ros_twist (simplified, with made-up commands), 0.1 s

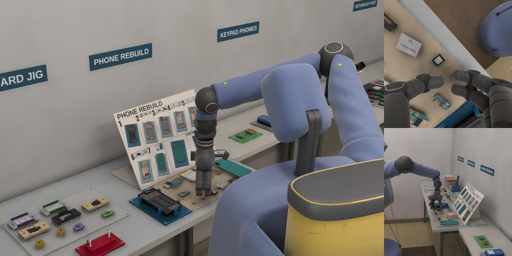R 700 -56 28, -3 1 -100, -90 44 3, 14, tips 0 -19 159, 15 17 160, -15 17 160. Base. Camera -699 555 935, 85 -34 -40, -37 -93 1

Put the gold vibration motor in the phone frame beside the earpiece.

twist: {linear: {x: 0.005, y: -0.005, z: -0.019}, angular: {x: 0.00, y: 0.00, z: -0.57}}
gripper: {position: 0.014}
thumb: {thumb_x: 0.000, thumb_y: 0.000, thumb_z: 0.000}
index: {index_x: 0.000, index_y: 0.000, index_z: 0.000}
middle: {middle_x: 0.000, middle_y: 0.000, middle_z: 0.000}
cmd_vel: {linear: {x: 0.000, y: 0.000}, angular: {z: 0.00}}
